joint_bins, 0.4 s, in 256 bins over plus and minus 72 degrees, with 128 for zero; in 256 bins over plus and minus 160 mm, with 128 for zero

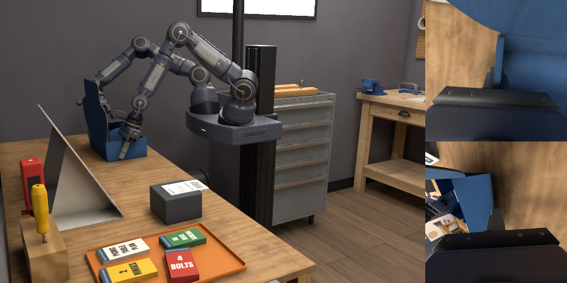R joints 31 54 18 74 4 60 -23, 544 -238 70, -1 63 -77, 2 -77 -63, 0. L joints -35 63 -31 96 -2 9 23, 561 79 21, 40 2 -92, 3 -100 0, 9. Torso joints 585. Base. Camera 974 1578 494, -47 -84 -26, -88 48 1

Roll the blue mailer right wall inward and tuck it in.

125 124 129 132 129 126 132 93 128 128 128 128 128 128 128 0 128 128 128 128
